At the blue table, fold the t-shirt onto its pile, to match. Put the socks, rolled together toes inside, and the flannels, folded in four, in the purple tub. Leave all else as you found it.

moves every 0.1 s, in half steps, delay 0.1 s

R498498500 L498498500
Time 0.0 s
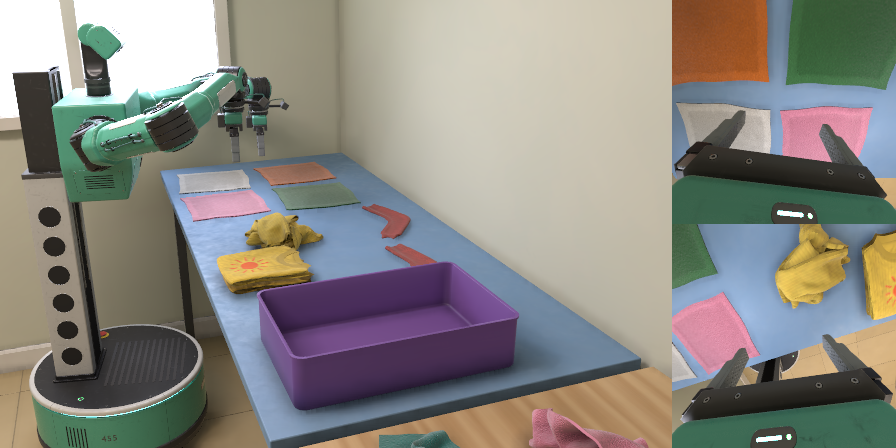C520 R425627744500600500515500401110e402585656 L432650849500600500514500401110e377606924

B498497502
B493489506
B486478511
B480467516
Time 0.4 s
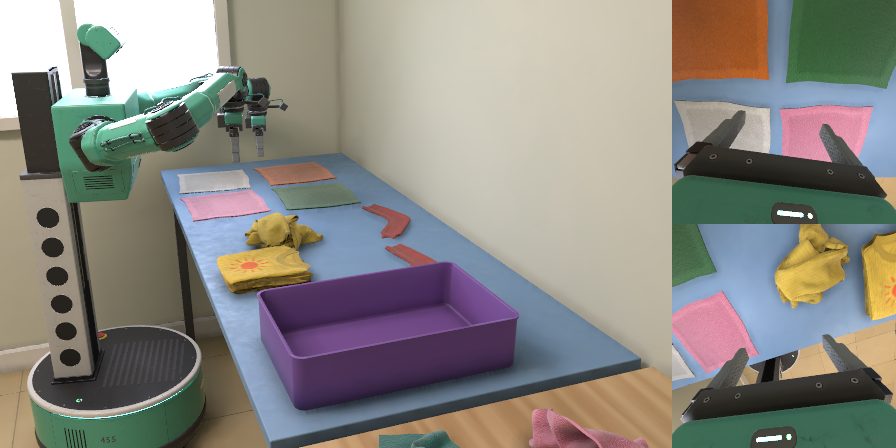C520 R424627742500600499516499401110e402585652 L429651847500600499516499401110e372606920

B475458520
B471452524
B469448526
B468446527
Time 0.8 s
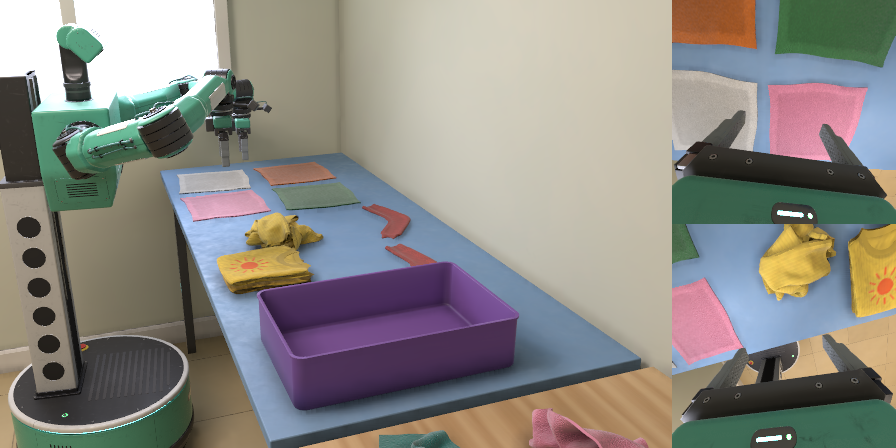C520 R417627727500600500523500403110e402585637 L415650833500600500523500403110e354606903

B469447526
B471451524
B474456522
B479465518
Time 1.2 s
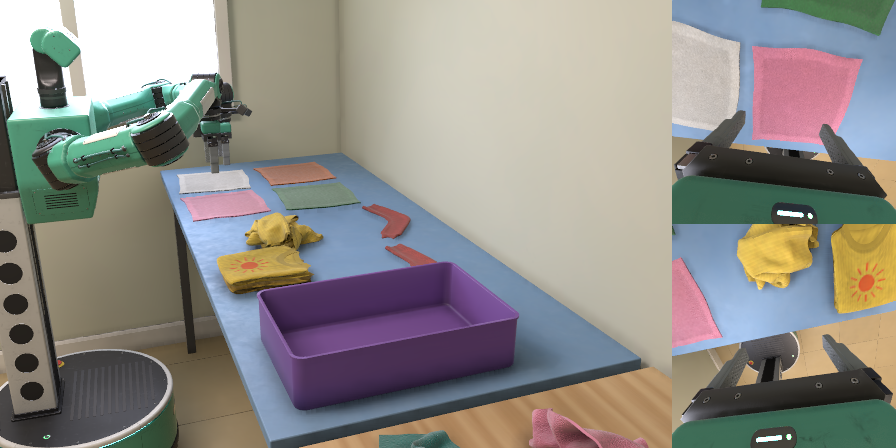C520 R412627711500600500530500405110e403585621 L401650817500600500530500405110e335606882

B484474513
B491485508
hold
hold
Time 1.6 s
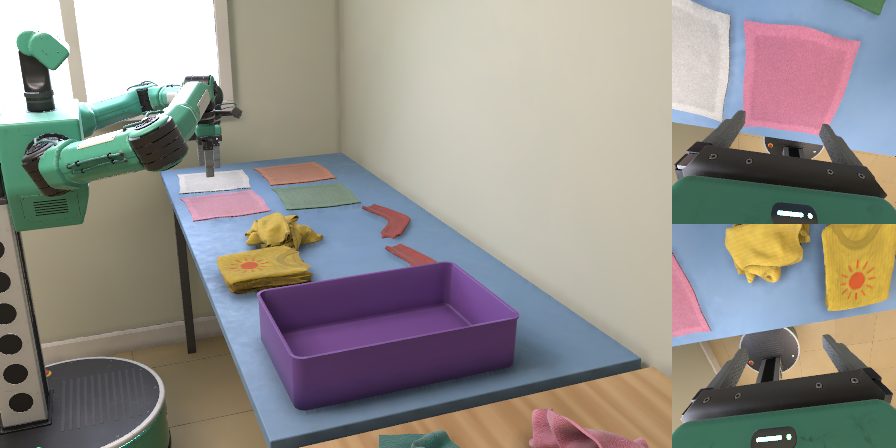C520 R411627706500600500533500406110e404585616 L397650811500600500533500405110e329607875

hold
hold
hold
hold
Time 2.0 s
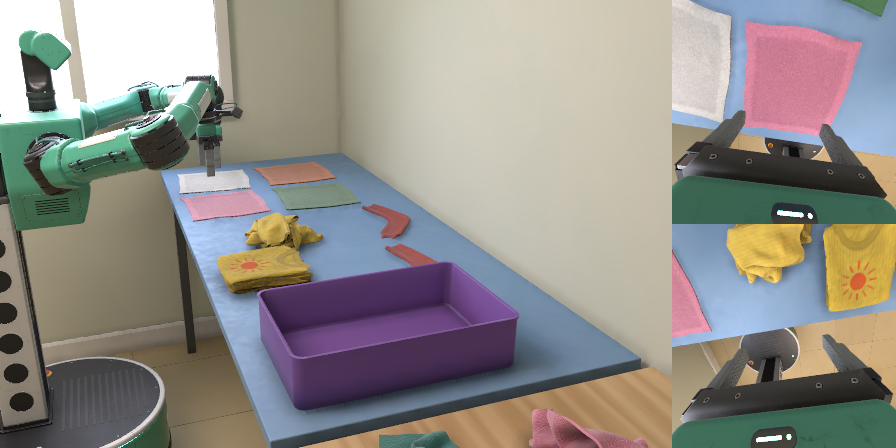C520 R411627707500600500533500406110e404585616 L397650812500600500532500405110e329606875

hold
hold
L501500504500506500500
L504500509500512500500
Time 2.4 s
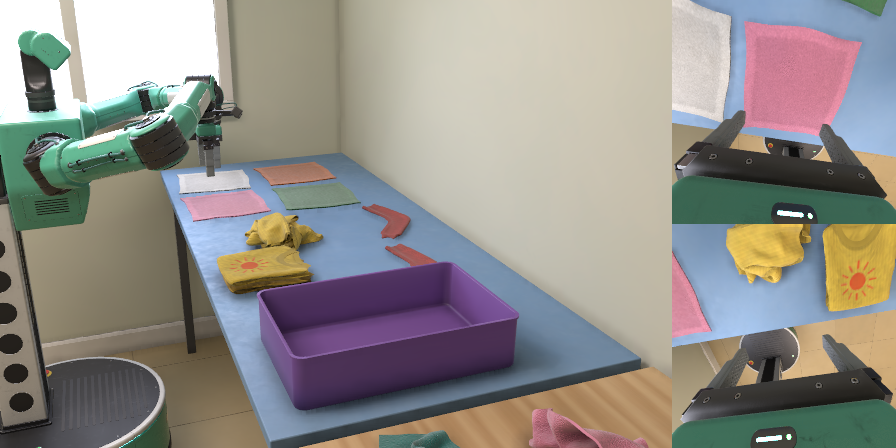C520 R411627707500600500533500406110e404585616 L397650812500600500531500405110e329607875

L505500512500516500500
L507500514500518500500
L508502516500520500500
L508504516500522500500
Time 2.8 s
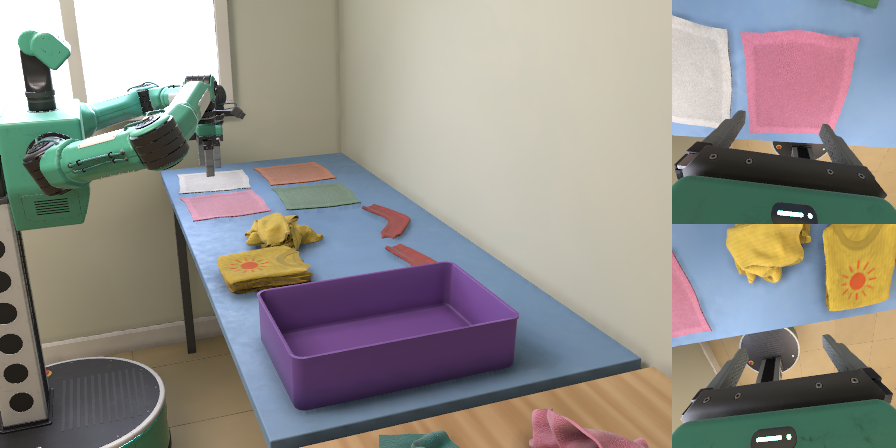C520 R411627707500600500533500406110e404585616 L399651815500600500518500402110e329607876

L508504516500524498500
L510504519500526498500
L511506521500526500500
L511508521500528500500
